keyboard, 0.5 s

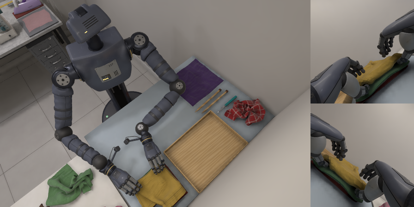R -167 981 75, 64 64 -42, 54 -77 -35, 37, tips 15 20 124, 21 72 125, 4 72 125, -12 72 121, -27 74 109. L -75 981 151, 30 64 -70, -25 77 59, 36, tips 15 -21 124, 21 -72 125, 4 -72 125, -13 -72 122, -27 -75 109. Base. Camera 1835, -7 88 48, 100 8 0

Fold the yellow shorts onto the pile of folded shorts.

R> a27 r6 w18 i1 j1 x1 thumb 0 2 0 L> a13 r6 w30 i2 j1 x1
